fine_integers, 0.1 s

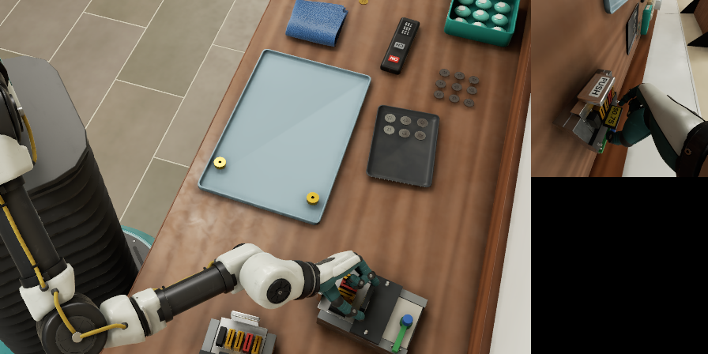R 485 -557 66, 46 -65 -60, 81 58 -1, 39, tips 16 9 124, 15 82 125, 6 44 68, -10 41 60, -21 39 54. Base. Camera 105 -886 1192, 25 48 -84, 88 -47 0
48535,-55665,6630,10287,20182,-5288,3886,1555,947,12447,1529,8249,12542,621,4416,6783,-1022,4119,5956,-2140,3886,5403,0,0,0

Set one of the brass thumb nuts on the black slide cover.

48552,-55654,6634,10289,20182,-5287,3786,1560,1095,12447,1532,8310,12542,621,4416,7283,-1024,4069,6517,-2085,3902,5531,-2,1,-1
